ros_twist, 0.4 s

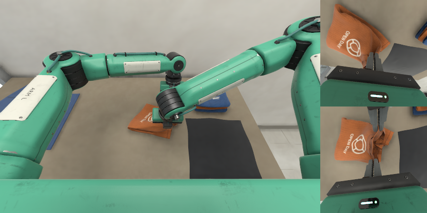R 423 -25 912, 26 2 -97, 0 -100 -3, 4. L 521 -53 911, -30 3 -95, 0 -100 -3, 4. Base. Head 0 52. Camera 131 1 1407, 61 0 -79, 0 -100 0

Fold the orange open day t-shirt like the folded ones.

right_twist: {linear: {x: -0.020, y: -0.027, z: -0.043}, angular: {x: 0.55, y: 0.00, z: 0.00}}
right_gripper: {position: 0.006}
left_twist: {linear: {x: -0.023, y: -0.050, z: -0.036}, angular: {x: 0.43, y: -0.02, z: -0.02}}
left_gripper: {position: 0.006}
cmd_vel: {linear: {x: 0.000, y: 0.000}, angular: {z: 0.000}}
head: {pan: 0.00, tilt: 0.00}
